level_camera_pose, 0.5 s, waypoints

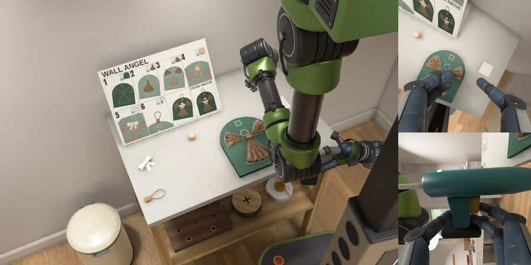R 286 1038 714, -96 8 -26, 5 99 10, 35, tips 0 -29 146, 12 31 147, -12 15 147. L 153 985 1028, -9 96 25, 71 -11 69, 43, tips 0 31 145, 12 -30 146, -12 -30 146. Base. Camera 1234, -4 77 63, 100 5 0
R571760428404508474505599510035t500500500i500500500m500500500 L538746507491596525571489569043t500500500i500500500m500500500 B500500500

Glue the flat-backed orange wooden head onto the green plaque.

R571759428404508474505599510020t500509498i500491499m500489496 L538746507491596525571489569044 B496640534
